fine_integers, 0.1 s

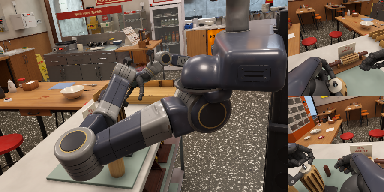R 471 -94 215, -8 74 -67, 99 11 0, 76, tips 15 1 124, 21 92 126, 4 92 125, -13 93 122, -27 93 108. L 479 3 214, 5 -53 -85, -100 -10 0, 19, tips 18 -22 107, 17 -69 107, 6 -44 68, -10 -41 60, -21 -40 55. Base. Camera -44 722 581, 45 -82 -36, -89 -44 -12
47095,-9359,21542,-16107,-18045,-7215,7565,1464,137,12427,2136,9202,12559,384,9202,12525,-1277,9293,12181,-2748,9306,10781,47915,305,21381,20020,-18165,5773,1929,1808,-2216,10671,1730,-6860,10750,611,-4429,6775,-994,-4147,5995,-2117,-3996,5453,0,0,0

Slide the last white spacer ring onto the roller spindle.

47089,-9360,21551,-16107,-18045,-7215,7567,1462,64,12430,2134,9219,12557,387,9219,12527,-1275,9310,12181,-2753,9396,10777,47920,285,21330,20019,-18160,5775,2989,1555,-1512,10781,1623,-7814,10749,611,-4379,7075,-994,-4097,6245,-2117,-3946,5603,3,-3,0
